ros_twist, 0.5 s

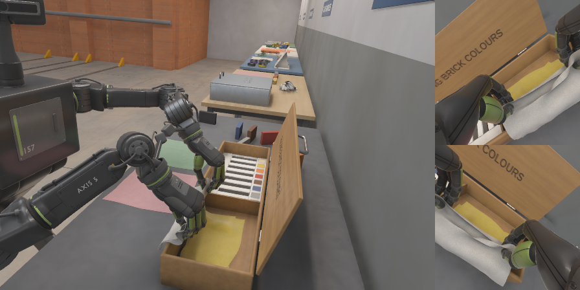R 587 -80 912, -4 9 -99, 98 19 -2, 0, tips 16 43 122, 21 57 125, 4 58 125, -13 53 121, -28 55 109. L 573 89 918, 1 -10 -99, -100 -2 -1, 0, tips 16 -42 122, 21 -56 124, 4 -56 125, -13 -53 121, -28 -54 109. Base. Camera 804 -595 1357, -27 88 -39, 94 32 7

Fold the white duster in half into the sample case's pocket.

right_twist: {linear: {x: 0.061, y: 0.006, z: -0.054}, angular: {x: 0.00, y: 0.00, z: 0.00}}
right_gripper: {position: 0.000}
right_thumb: {thumb_x: 0.000, thumb_y: 0.000, thumb_z: 0.000}
right_index: {index_x: 0.000, index_y: 0.000, index_z: 0.000}
right_middle: {middle_x: 0.000, middle_y: 0.000, middle_z: 0.000}
right_ring: {ring_x: 0.000, ring_y: 0.000, ring_z: 0.000}
right_little: {little_x: 0.000, little_y: 0.000, little_z: 0.000}
left_twist: {linear: {x: 0.062, y: 0.008, z: -0.052}, angular: {x: 0.00, y: 0.00, z: 0.00}}
left_gripper: {position: 0.000}
left_thumb: {thumb_x: 0.000, thumb_y: 0.000, thumb_z: 0.000}
left_index: {index_x: 0.000, index_y: 0.000, index_z: 0.000}
left_middle: {middle_x: 0.000, middle_y: 0.000, middle_z: 0.000}
left_ring: {ring_x: 0.000, ring_y: 0.000, ring_z: 0.000}
left_little: {little_x: 0.000, little_y: 0.000, little_z: 0.000}
cmd_vel: {linear: {x: 0.000, y: 0.000}, angular: {z: 0.000}}
